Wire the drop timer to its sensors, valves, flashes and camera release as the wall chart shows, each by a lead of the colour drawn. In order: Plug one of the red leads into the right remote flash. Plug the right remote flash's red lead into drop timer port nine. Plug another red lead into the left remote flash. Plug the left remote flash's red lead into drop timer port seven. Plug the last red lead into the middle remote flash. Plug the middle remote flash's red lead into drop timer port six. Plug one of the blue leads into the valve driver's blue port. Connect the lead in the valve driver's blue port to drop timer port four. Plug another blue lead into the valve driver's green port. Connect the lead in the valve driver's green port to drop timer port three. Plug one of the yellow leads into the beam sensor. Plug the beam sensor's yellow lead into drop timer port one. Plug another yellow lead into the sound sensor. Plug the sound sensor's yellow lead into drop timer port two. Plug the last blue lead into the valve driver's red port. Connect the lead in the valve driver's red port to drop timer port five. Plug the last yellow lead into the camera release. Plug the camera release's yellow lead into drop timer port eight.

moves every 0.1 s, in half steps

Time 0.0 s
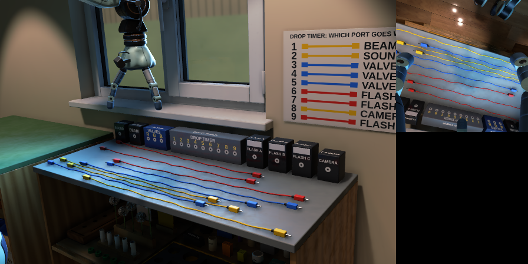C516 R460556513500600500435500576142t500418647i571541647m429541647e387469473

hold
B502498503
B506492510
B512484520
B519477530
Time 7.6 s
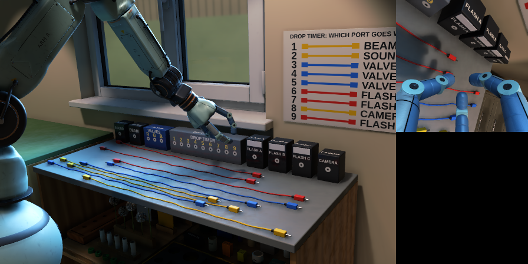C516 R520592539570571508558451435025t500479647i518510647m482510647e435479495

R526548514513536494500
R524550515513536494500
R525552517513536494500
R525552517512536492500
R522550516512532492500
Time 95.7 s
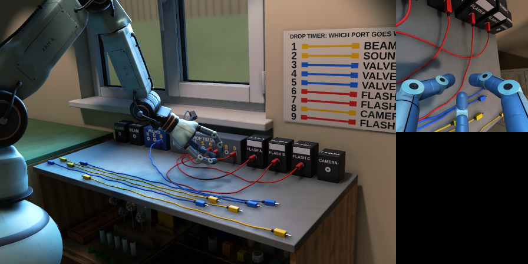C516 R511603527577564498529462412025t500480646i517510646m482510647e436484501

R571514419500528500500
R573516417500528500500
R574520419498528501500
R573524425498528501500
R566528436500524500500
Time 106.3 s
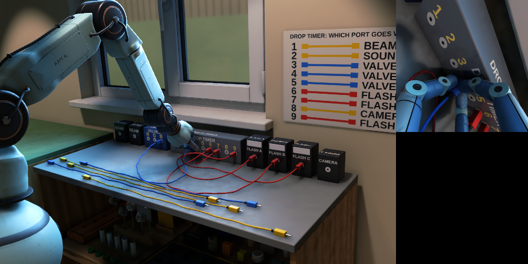C516 R490614596538562568591461485010t500483646i504501640m484508646e438501515

R471466473500492500500
R456460469500480500500i502502501
R444462469500470500500t500499500i507505503m500501500
R437470472498466501500i509506505
R430476476498462501500t500498501i509505505m500501501
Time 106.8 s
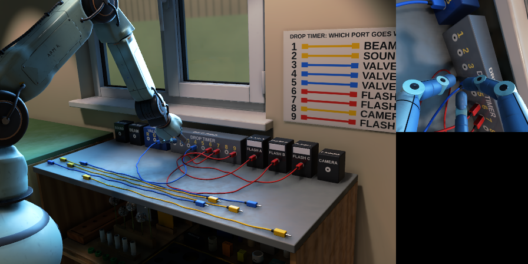C516 R477604589525562574592460503018t500481646i511506643m483509646e435490508

R428482480498460501500i506504504m499501501
R424486482498460501500
R424490485501462502500m500501500
R420492487501460502500i501501500
R420496490498460501500
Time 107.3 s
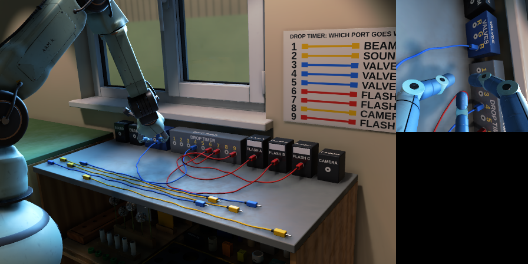C516 R456601585498563578585460534024t500479647i517510647m482510647e433484504

R424500492498460501500
R422502493498460501500
R421506496498460501500
R420506497500460500500
R423510499500462500500
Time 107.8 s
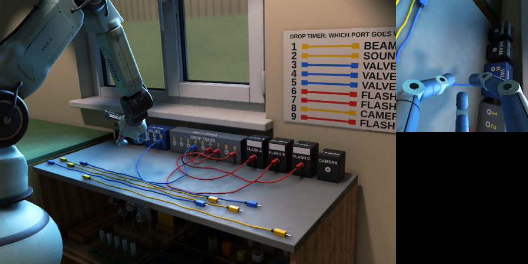C516 R434601583471564571567461563025t500479647i517510647m483510647e430484506

R422512500498462501500
R421514503498460501500
R424518504500460500500
R425522505500462500500
R427524509498464501500
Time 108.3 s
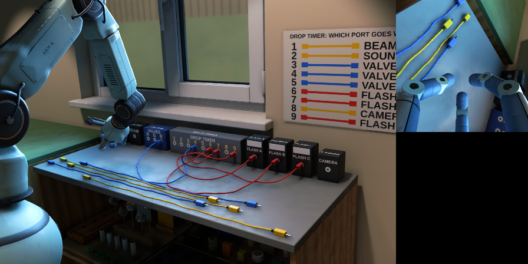C516 R412606584448564556541461582025t500479647i517510647m483510647e427489513

R435530511498468501500
R442534513500474500500
R458528513500484500500
R475522509
R489514505
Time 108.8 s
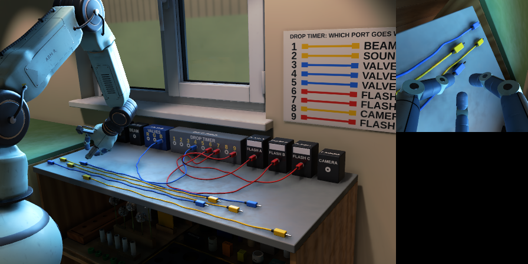C516 R399613587438565544524462589025t500479647i517510647m483510647e424496520

hold
hold
hold
R490504506
R480510513
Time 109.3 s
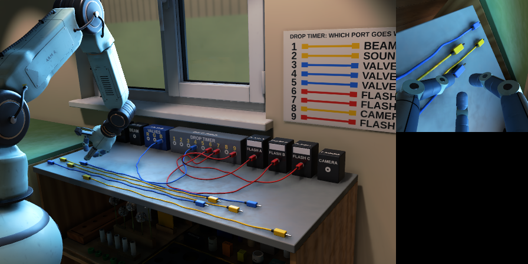C516 R397615588438565544524462589025t500479647i517510647m483510647e423497521

R471520518
R468528521501498502500
R473528517
R481526512
R490520506
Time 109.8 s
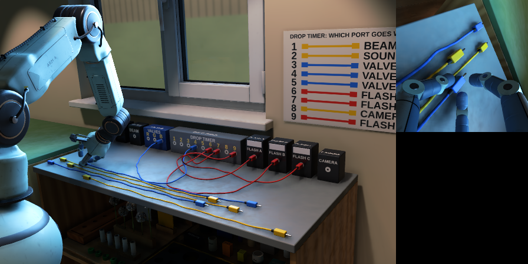C516 R390621592437564544524462589025t500479647i517510647m483510647e420503526

R495516503
hold
hold
R499506503t500503501i496497500m504497500
hold
Rt500504501i496497500m504497500
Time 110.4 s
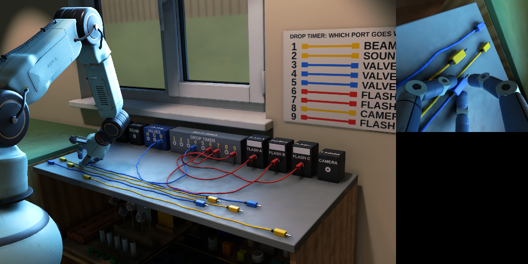C516 R390622592437564544524462589018t500484646i515509647m485509647e420505527

Rt500504501i496498500m505497500
Rt500499500i496498500m500499500
Rt500504498i495497498m506496497
Rt500511495i487492492m515490491
Rt500517491i481489486m522486485
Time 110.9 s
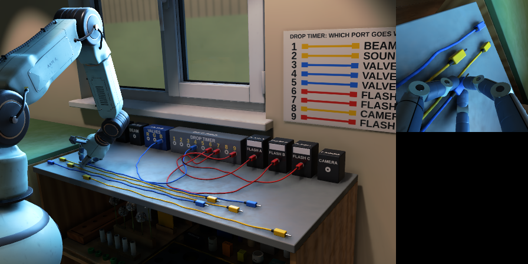C516 R390623593437564544524462589008t500487646i507504644m488509647e420505527

Rt500518490i483490487m523485484
Rt500517491i485492490
Ri486492491m521485485
hold
Rt500516491
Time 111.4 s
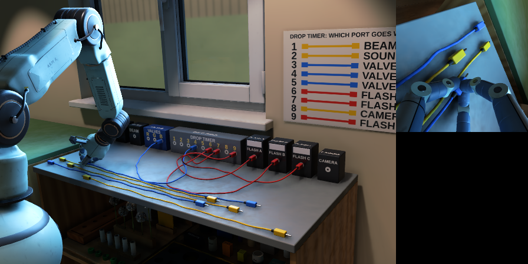C516 R390622593437564544524462589004t500489646i504502642m489509646e420505527

R503494501t500515492i488493492m520485486
R504480500t500514492m519486487
R512466500500506500500t500512494i492495495m516488490
R521456503500516500500t500509495i495497497m513489492
R528454506501526502500i496498497
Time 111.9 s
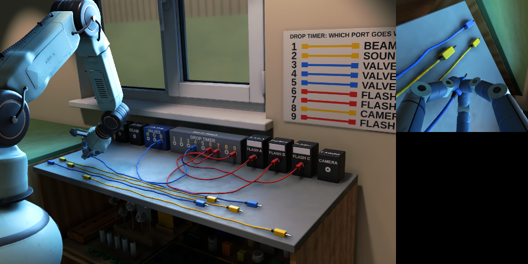C516 R393615593441564549531462587004t500488646i504502642m489509647e420499524

R530460509501532502500m512490492
R534468512501536502500t500509496
R536476512503538501500
R539480513503538501500
R540484515504536502500
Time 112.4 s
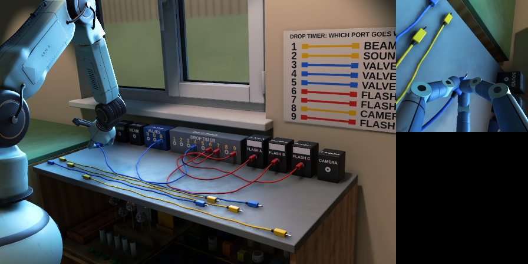C516 R404607597460562567558461571005t500488646i504502642m489509647e419491518

R540488517503536501500
R541490519503538501500m513490492
R541492519503538501500
R540496517503538501500t500511494i494497496m514489491
R539498520503538501500t500512494i493496496m515488490
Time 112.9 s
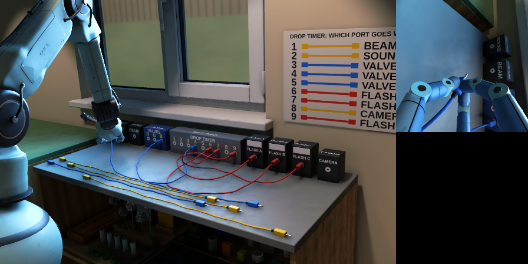C516 R416605602485560579580460546004t500488646i504502642m489510647e417489517

R540500522503538501500i492496495
R540502522502536499500m516487489
R537504521503536498500
R538506523504538500500i493496496m516488490
R540508525504540500500
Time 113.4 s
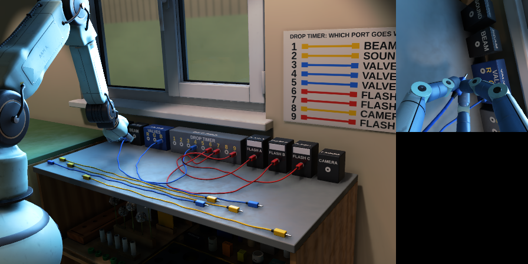C516 R427606608512557581590460515004t500489646i503502642m489510647e414491520

R536508527503538498500
R536512527502538499500
R534512528502538499500t500511494i494496496m515488490
R534516528503538498500m514488491
R531518530503536498500t500510494i495497496
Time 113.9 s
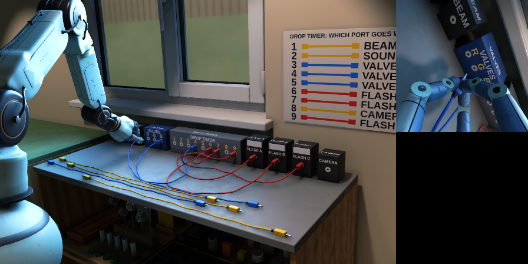C516 R438610615539556573590459483004t500489646i504502643m489510647e410498526

R529520531502530496500
R526522529501522497500
R521520525502512499500t500512494i493496496m516488490
R512514516502506499500t500511494i494497496m515488490
R506506506t500509496i496498498m512489492
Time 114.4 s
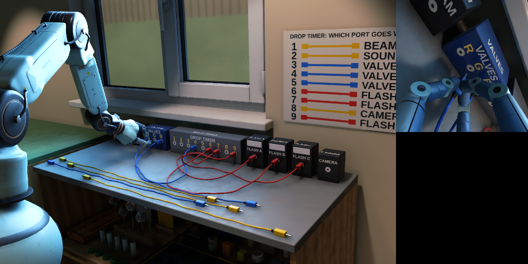C516 R444614620550554567586458470004t500488646i504502642m489509647e409507532

R501502502500500500500
hold
Rm512490492
hold
R501498502500502500500t500512494i494497496m515488490
R502498506500506500500i493496496
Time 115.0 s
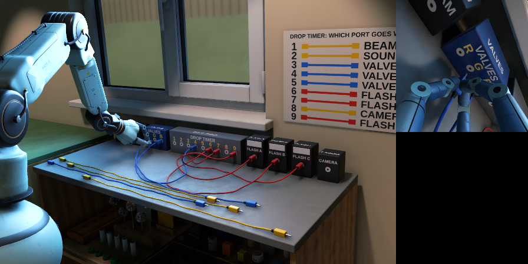C516 R444614621551554567585458469004t500488646i504502642m489509647e409507532

R501498509500508500500
R501500509500508500500
R503500505500506500500
hold
R500500500
hold
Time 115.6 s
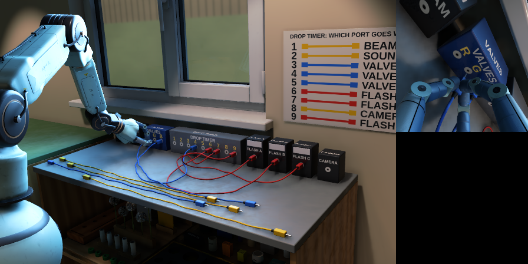C516 R445614622554554564584458465004t500488646i504502643m489509647e408509533

hold
R501502502502500499500
R502502503503500498500
R504502507
R507500507
R508500509
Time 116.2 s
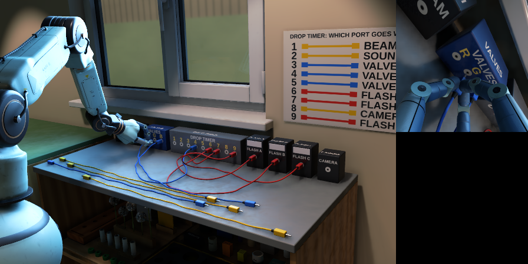C516 R446614623555553565583458464004t500488646i504502643m489509647e408510533

R509500511
R509500513
R511500514t500513493i492496495m517487489
R512502516t500515491i491495493m519486486
R512502516t500517490i489494492m522485484
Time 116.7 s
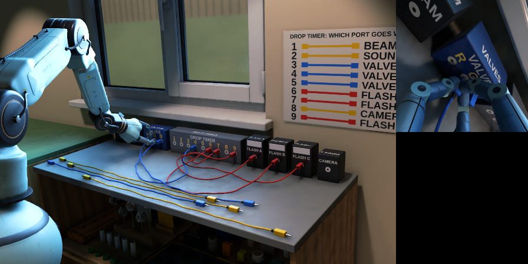C516 R448614626555553565583458464003t500489646i503501642m489509647e409511534

R512502516
R512502516m523484484
R510504512
R509502511502500499500i488493491
hold
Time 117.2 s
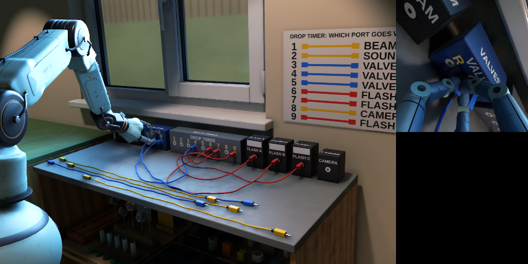C516 R448614627555553565583458464003t500489646i503501641m489509647e409512534

hold
R505502504t500509496i494496496m512492493
R500502500t500501500i500500501m501500500
R499502498t500498500i502501500m498501500
R501500497t500496500i504502500m496502500
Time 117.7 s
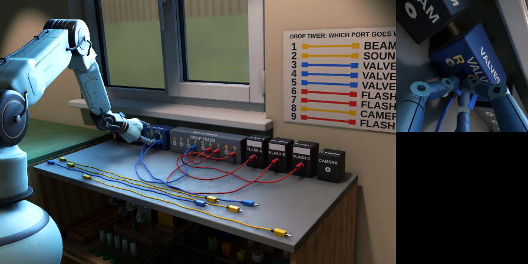C516 R448614627555553565583458464006t500487646i503502642m488510647e409512534

R498492489t500493499i509505501m494502499
R494480475500502500500t500493500i510506504m493502500
R497466454500508500500i509506504m493501500
R507462436498516501500i507504503m496500500
R520464420497526502500t500500501i504503502m500499500
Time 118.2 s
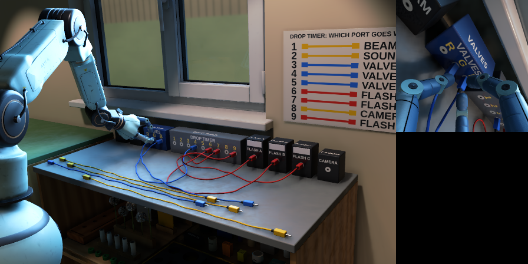C516 R448608617558553562581458459024t500479646i515508645m481511646e408503530

R533468410497532502500
R544474405497536502500i502501501
R548482405497536502500m501500500
R551488405497538502500
R553490409497538502500
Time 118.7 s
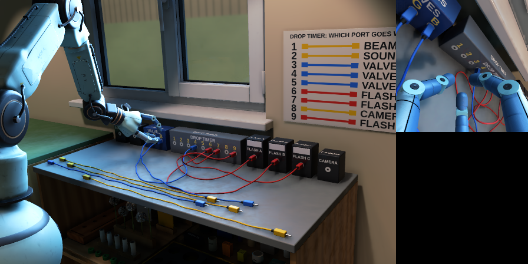C516 R459602592572556541566459438025t500480647i518510647m482510646e410492523

R558492408498536501500
R558494408499536503500
R559496407498538504500
R560498409498538504500
R560500412499536503500
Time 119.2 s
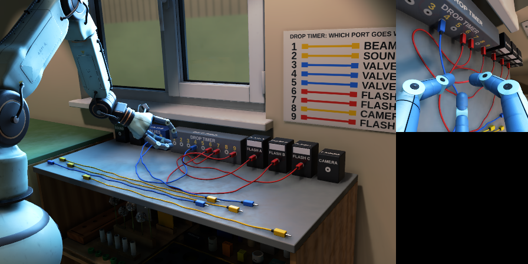C516 R474601566580558515544460420025t500480647i518510647m482510646e415488517

R561502411499536503500
R564504411498536504500
R562506415498536504500
R562506415499536503500
R564508414499534503500
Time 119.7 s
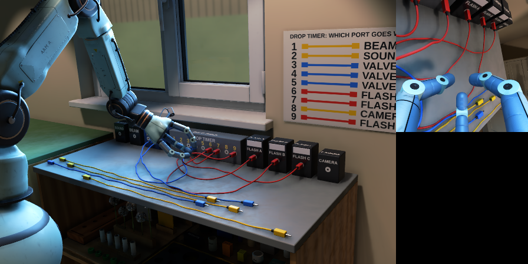C516 R491602541578561488517461410025t500480647i518510647m482510646e425487512

R565510416499534503500
R565512416499534503500
R565514416501536502500
R566516417501536502500
R567520419499534503500
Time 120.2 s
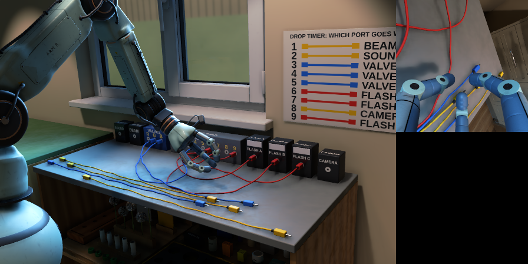C516 R508605517569563465488462408025t500480647i518510647m482510646e437490507

R565524420501532502500
R558526432501528502500
R548528445501522502500
R534526461500512500500
R523522476
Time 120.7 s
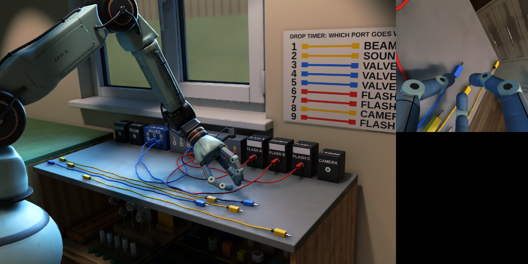C516 R521612500558565450468462413025t500480647i518510647m482510646e449498503

R511512491500500500500
hold
hold
hold
R506504494
R513510487500498500500
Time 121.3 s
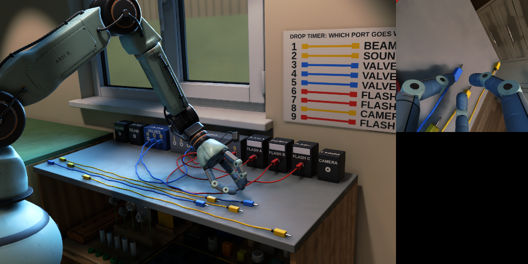C516 R523614498558565450468462413025t500480647i518510647m482510646e451499503

R520522483500496500500
R520530480
R516528485499498498500
R509524492
R504518495
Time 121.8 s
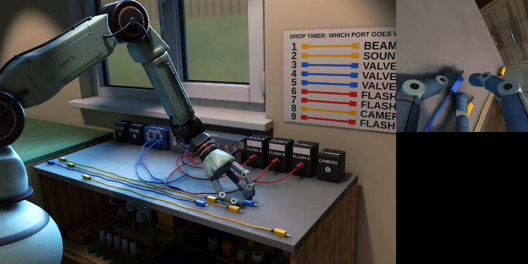C516 R527621494559564451470461413025t500480647i518510647m482510646e455505502

R503514498
R502508499
R501506497
R501506497501500502500t500504500i496498500m508494500
hold
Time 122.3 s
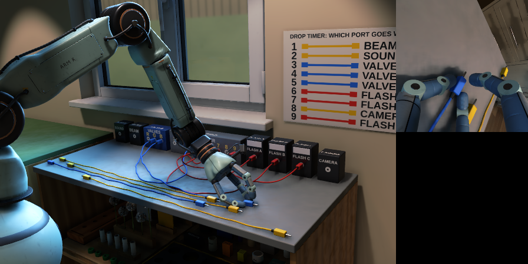C516 R528622494560564452470462412022t500483646i517510647m484510646e456506502

Ri495498500m504497500
Rt500498501i495497500m499500500
Ri496497500
Rt500501500i496498498m505496498
Rt500508496i489494493m514491492
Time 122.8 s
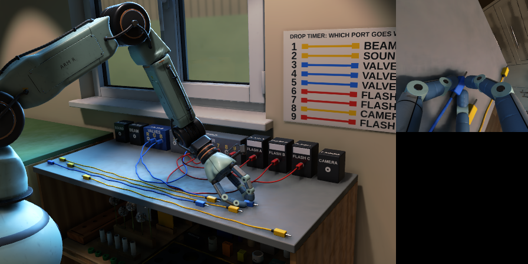C516 R528622494560564452470462412013t500485646i511506646m487509647e456506502

Rt500515492i483490487m522486486
Rt500517491i483490487m521485485
Ri487492491
Ri488493492
Ri489493493
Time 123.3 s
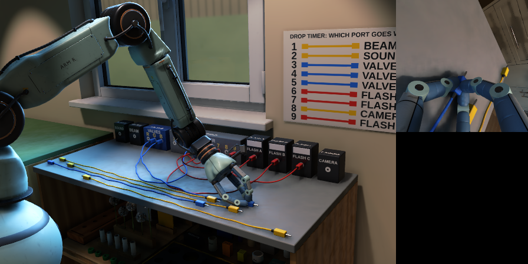C516 R528622493560564452470462412005t500487645i504503642m490508646e456506502

Rm520484485
R498494501
R495478503
R487462513500494500500t500513493i493495495m516485487
R477450527499486498500t500510495i497498498m513486491
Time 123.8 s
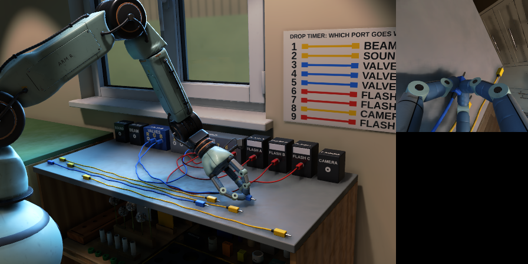C516 R526617496561564454473462412004t500487645i504502642m490508646e454502501

R467446545499476498500
R457450559499468498500t500511494m513486490
R451460565499464498500
R449470568499464498500
R448476571499462498500
